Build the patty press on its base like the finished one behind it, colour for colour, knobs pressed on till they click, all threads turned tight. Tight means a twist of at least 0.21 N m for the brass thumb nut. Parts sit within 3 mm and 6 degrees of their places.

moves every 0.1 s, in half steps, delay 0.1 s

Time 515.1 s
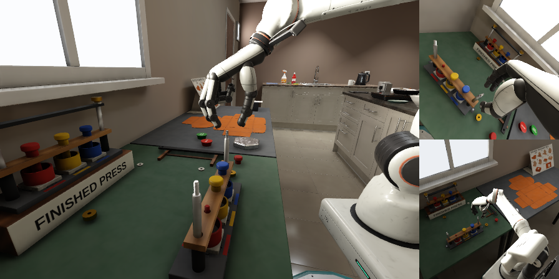C519 R514530385500600497400500495044t522534676i534599678m509599678r486557593l470556584e638463346

R534524598506514500500
R529542588506512498500
R525568577504508498500
R520586565
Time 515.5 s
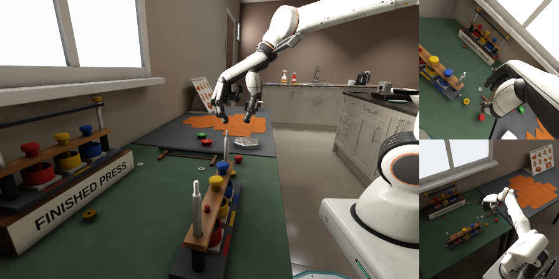C519 R521535407499600500400499506044t522534676i534599678m509599678r486557593l470556584e633463343

R520598557
R517600553
R515588543
R512570531
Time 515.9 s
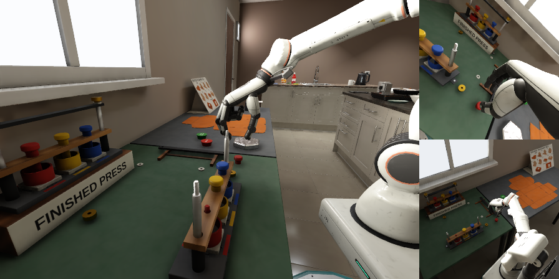C519 R526555421500600500400500508044t522534676i534599678m509599678r486557593l470556584e624461349

R509548517
R505528510
R502516504
R500510500
